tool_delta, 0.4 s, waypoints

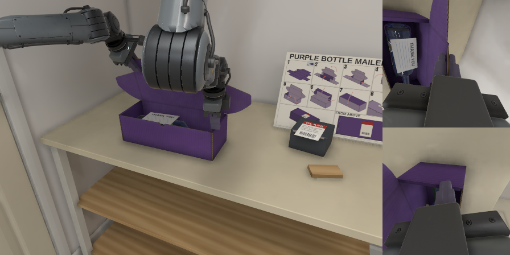R 64 443 836, 6 97 25, -24 26 -94, 0. L -205 301 1029, 26 77 58, 32 -63 70, 7. Base. Camera 567, -2 47 88, 100 3 0

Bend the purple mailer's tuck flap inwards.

R500502503500500500501 L501507510471500500493 B500500500
